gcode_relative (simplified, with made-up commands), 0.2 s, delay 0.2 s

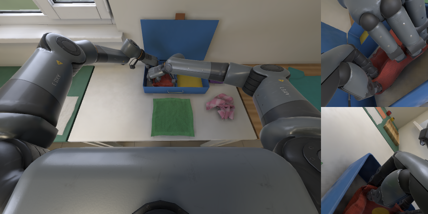R 592 46 66, 24 14 -96, -5 99 13, 4, tips 15 34 124, 24 54 126, 6 55 125, -13 52 121. L 695 53 68, 26 -3 -96, -1 100 -4, 4, tips 16 -36 124, 24 -55 126, 6 -57 125, -13 -52 121. Base. Head 0 63. Camera 114 0 625, 45 0 -89, 0 -100 0

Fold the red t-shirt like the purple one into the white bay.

T1 G91 G1 X0.2 Y-0.3 Z0.6 A0.0 B0.0 C0.0 S31.9
T1 M100 (thumb) -0.4 -0.9 0.2
T1 M100 (index) 0.0 0.3 -0.5
T1 M100 (middle) 0.0 0.2 0.3
T1 M100 (ring) 0.8 -1.1 -0.9
T2 G91 G1 X0.0 Y0.0 Z0.0 A0.0 B0.0 C0.0 S32.2
T2 M100 (thumb) -0.1 0.9 -0.5
T2 M100 (index) 0.8 -0.6 -1.6
T2 M100 (middle) 0.0 0.4 -0.5
T2 M100 (ring) 0.5 -1.4 -1.0
